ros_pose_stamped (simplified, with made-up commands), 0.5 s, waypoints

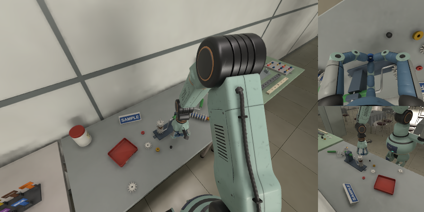R 395 -71 63, -1 0 -100, 61 79 0, 14, tips 0 -17 132, 13 7 132, -12 6 132. Base. Camera 47 182 754, 65 -24 -73, -35 -94 0
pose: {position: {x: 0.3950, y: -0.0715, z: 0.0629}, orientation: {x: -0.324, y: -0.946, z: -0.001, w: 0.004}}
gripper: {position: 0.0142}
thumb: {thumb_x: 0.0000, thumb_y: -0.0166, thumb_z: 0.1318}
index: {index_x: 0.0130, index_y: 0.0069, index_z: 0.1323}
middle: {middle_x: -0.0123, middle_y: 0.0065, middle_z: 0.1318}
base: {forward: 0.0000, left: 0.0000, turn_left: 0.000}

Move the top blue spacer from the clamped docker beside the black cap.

pose: {position: {x: 0.3902, y: -0.0765, z: 0.0031}, orientation: {x: -0.324, y: -0.946, z: 0.001, w: 0.002}}
gripper: {position: 0.0000}
thumb: {thumb_x: 0.0000, thumb_y: -0.0136, thumb_z: 0.1298}
index: {index_x: 0.0090, index_y: 0.0029, index_z: 0.1293}
middle: {middle_x: -0.0083, middle_y: 0.0045, middle_z: 0.1288}
